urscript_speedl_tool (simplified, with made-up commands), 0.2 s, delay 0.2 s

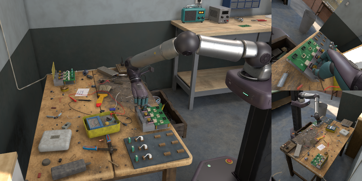R 31 657 1083, 0 100 0, 37 0 -93, 2, tips 15 34 124, 16 58 125, 7 44 64, -10 40 57, -21 40 52. Base. Camera 714, 0 46 89, 100 1 0

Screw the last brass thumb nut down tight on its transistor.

speedl(in_tool([0.000, 0.000, 0.000, 0.00, 0.00, 0.00]), a=5)
rq_move(233)
set_thumb([-0.015, -0.051, 0.010])
set_index([0.000, 0.056, 0.010])
set_middle([0.000, -0.005, 0.011])
set_ring([0.002, -0.004, 0.014])
set_little([0.000, -0.005, 0.005])
set_base([0.000, 0.000, 0.00])
